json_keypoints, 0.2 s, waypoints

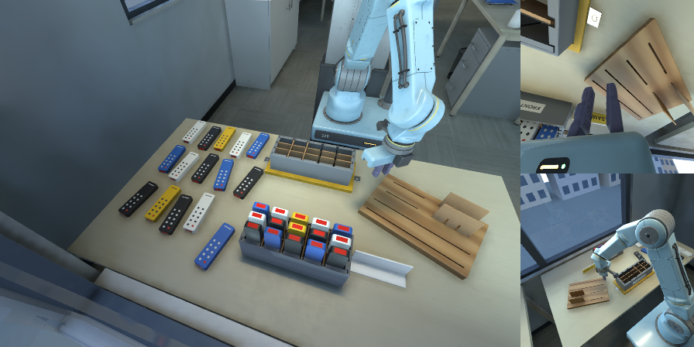R 481 138 122, 0 0 -100, -56 83 0, 19. Base. Camera 999 -17 624, -61 -26 -75, -33 94 -5
{"arm": {"points": [481.1, 138.1, 241.6, 492.0, 122.0, 121.5, 470.0, 154.2, 121.6]}, "base": [0.0, 0.0, 0.000]}

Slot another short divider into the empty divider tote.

{"arm": {"points": [496.2, 201.7, 240.5, 509.5, 187.6, 120.5, 482.5, 215.7, 120.6]}}
